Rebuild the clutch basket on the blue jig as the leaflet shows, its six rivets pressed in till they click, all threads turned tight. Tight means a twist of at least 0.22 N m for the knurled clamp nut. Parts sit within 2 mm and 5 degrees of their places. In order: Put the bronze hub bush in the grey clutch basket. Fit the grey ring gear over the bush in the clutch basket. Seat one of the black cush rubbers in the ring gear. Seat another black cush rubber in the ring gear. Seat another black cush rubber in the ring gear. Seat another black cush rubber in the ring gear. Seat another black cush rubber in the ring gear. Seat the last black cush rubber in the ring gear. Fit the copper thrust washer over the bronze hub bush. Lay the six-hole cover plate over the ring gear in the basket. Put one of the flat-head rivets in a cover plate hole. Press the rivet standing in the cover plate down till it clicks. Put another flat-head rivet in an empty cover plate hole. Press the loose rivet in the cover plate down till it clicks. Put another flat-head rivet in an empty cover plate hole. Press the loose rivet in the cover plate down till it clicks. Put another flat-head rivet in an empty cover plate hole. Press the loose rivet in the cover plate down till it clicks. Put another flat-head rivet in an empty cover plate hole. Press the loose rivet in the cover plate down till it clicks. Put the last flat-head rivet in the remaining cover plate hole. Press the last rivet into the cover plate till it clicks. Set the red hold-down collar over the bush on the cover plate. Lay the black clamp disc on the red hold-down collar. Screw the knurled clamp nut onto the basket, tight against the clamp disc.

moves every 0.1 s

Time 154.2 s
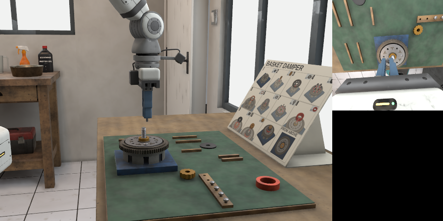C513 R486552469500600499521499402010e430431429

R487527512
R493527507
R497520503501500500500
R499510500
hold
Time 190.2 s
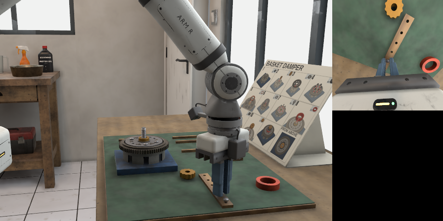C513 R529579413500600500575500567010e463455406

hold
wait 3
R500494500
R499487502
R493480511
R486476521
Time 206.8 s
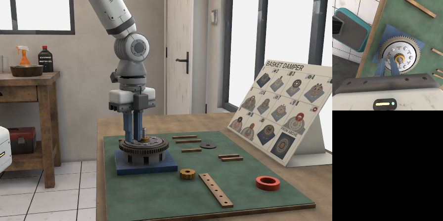C513 R479564457500600500575500567015e432431427

hold
R500500500
R500501500500500500492
R500500500
hold
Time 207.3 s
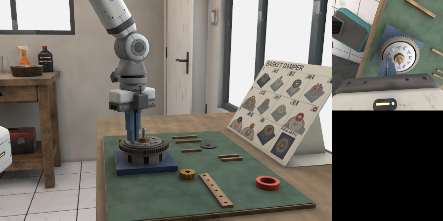C513 R479564457500600500575500567004e431431427

hold
R500501500
R500506500
R500510500
R500508500
R500506500
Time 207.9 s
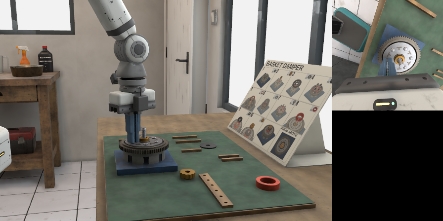C513 R479565457500600500575499567004e432432428

R500502500
R500498500500500500511
R500497500500500500500
R499497500
hold
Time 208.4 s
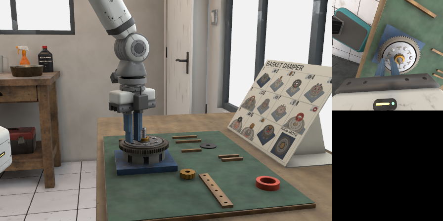C513 R479565457500600500575500567014e432431428

R500500500
R500502499
R500505500
R500504500
hold
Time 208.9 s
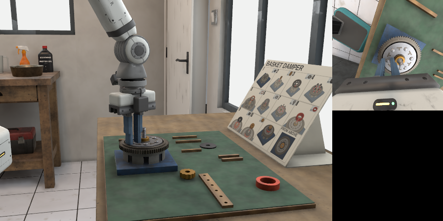C513 R479566457500600500575500567015e432432428

hold
R500500500500500500485
R500500500
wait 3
R500498500
R500497500
hold
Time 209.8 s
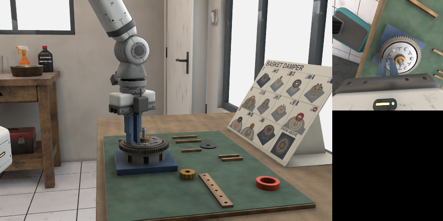C513 R479566457500600500575500567010e432432428

hold
hold
hold
hold
R500497500500500500510
R500497500500500500506
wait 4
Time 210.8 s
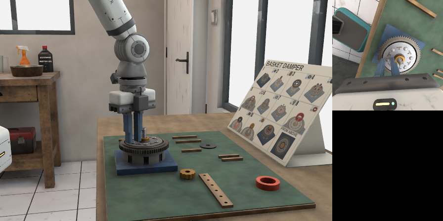C513 R479565457500600500574500567016e432432428

hold
hold
R500494500
R500486500
R502475499
R506468497
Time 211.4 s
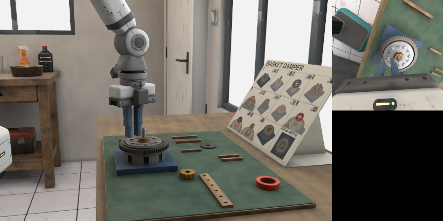C513 R479561457500600500574500567016e429429426

R519469493
R532478488500500500540
R543492484500500500540
R547503483500500500540
R548509482500500500540
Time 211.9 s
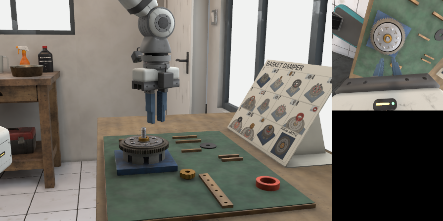C513 R494551452500600500574500567021e434430421

R548512482500500500540
R548514482
R549514482
R549514482
R548514482
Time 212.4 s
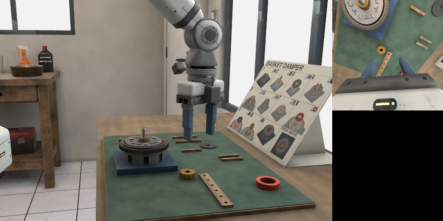C513 R522558442499600501574500567065e452444419

R548514483
R548514483
R547514483
R545515483
R541517485
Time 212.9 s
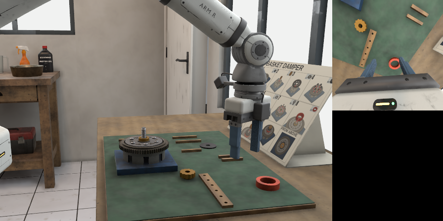C513 R547566433499600500574500567065e467463415

R534519487
R521517492
R510513497
R502507500
R500502500
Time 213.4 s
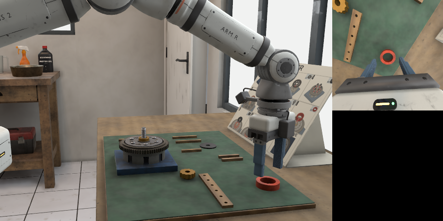C513 R557573429500600500574500567065e474477414

hold
hold
hold
R500503500
R500506500
R500512500
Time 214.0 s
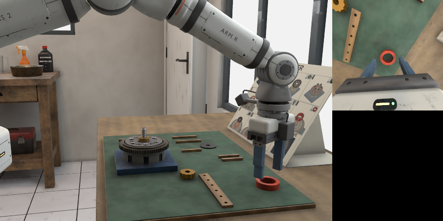C513 R557575429500600500574500567065e474477414

R500515500
R500513500
R500508500
R500504499
hold
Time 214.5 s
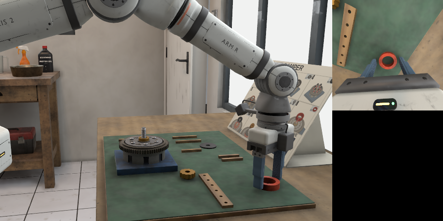C513 R558580429500600500574500567065e476481414

R500500500
R500500500500500500460
R500500500500500500460
R500500500500500500460
R499499500500500500460
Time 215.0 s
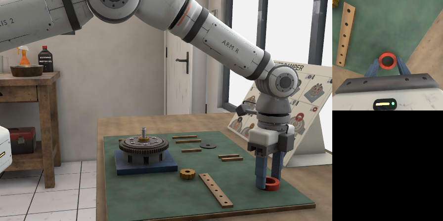C513 R558581429500600500574500567051e476481414

R499499500500500500490
R500499500500500500490
R500499500500500500490
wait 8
R499493501
R497486502
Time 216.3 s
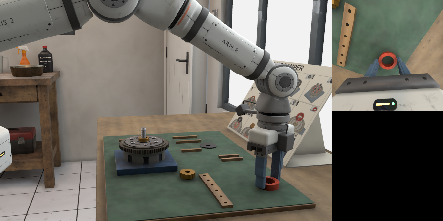C513 R558580429500600500574500567051e475480414

R489477505
R479472509
R469471515
R462474518
R458477520
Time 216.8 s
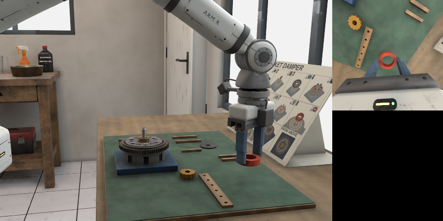C513 R545567435500600500574500567051e466462416

R456479521
R455480522
R455481521
R455481521
R455481522
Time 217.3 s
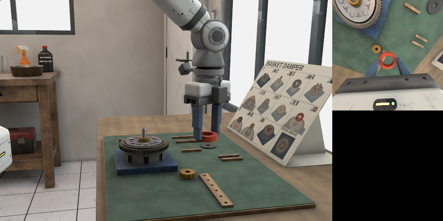C513 R524558445500600500574500567051e451443421

R455481522
R455481522
R455483522
R455486522
R457497521
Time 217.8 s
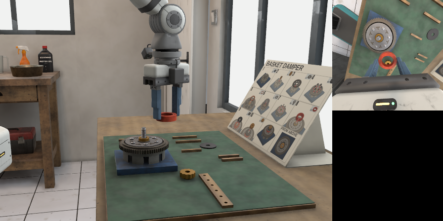C513 R498548457500600500575500567051e433431423

R461509519500500500500
R473523513
R485530507
R495528502
R499518500
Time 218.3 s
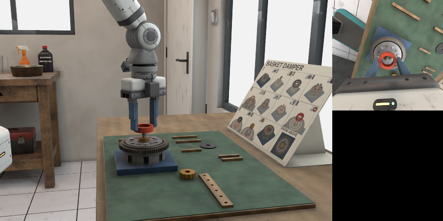C513 R485558463500600500575500567051e432432429

R499508500
hold
R500499500
hold
hold
hold
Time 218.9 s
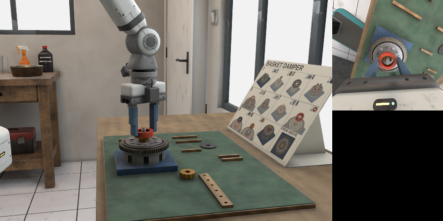C513 R485561463500600500575500567051e433433429

R500503500
R500507500
R500509500
R500507500
R500504500
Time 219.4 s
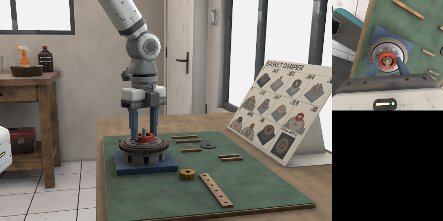C513 R485564463500600500575500567051e435434430

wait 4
R500500500
R500501500
hold
hold
R500501500500500500510
R500501500500500500509
hold
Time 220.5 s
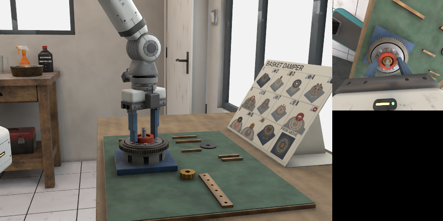C513 R485565463500600500574500567060e435435431

hold
hold
hold
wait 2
R500494499
R501486500
